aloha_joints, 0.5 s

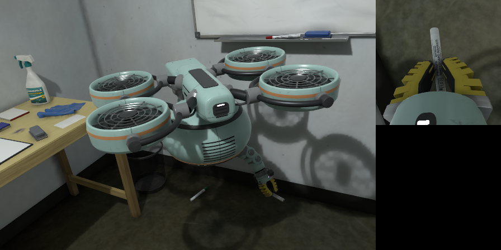R joints 89 5 -3 15 -42 -21 83, 154 -340 195, -51 -24 -82, -42 91 -1, 13. Torso joints 146. Camera -1059 260 1273, 88 -16 -44, -24 -96 -13
[1.554, 0.080, -0.050, 0.258, -0.729, -0.372, 1.455, 0.15, 0.146]

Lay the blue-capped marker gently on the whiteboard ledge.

[1.565, 0.084, -0.054, 0.247, -0.746, -0.363, 1.473, 0.12, 0.199]
